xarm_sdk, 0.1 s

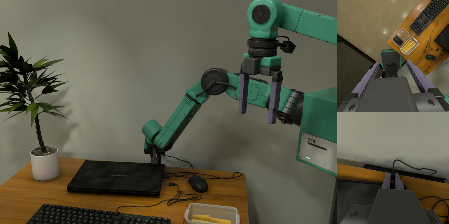R 266 -669 17, -36 -44 -82, -77 63 0, 11. L 384 -67 410, 0 0 -100, 0 -100 0, 80. Camera 1041 497 669, -55 -78 -29, -82 58 1
right.set_servo_cartesian([265.6, -669.0, 17.3, -179.7, -34.9, -129.5])
right.set_gripper_position(122)
left.set_servo_cartesian([383.6, -66.6, 410.1, 180.0, 0.1, 0.0])
left.set_gripper_position(850)

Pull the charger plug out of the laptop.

right.set_servo_cartesian([260.8, -673.1, 9.6, -180.2, -38.9, -129.2])
right.set_gripper_position(4)
left.set_servo_cartesian([384.5, -69.3, 409.7, 180.2, 0.2, 0.1])
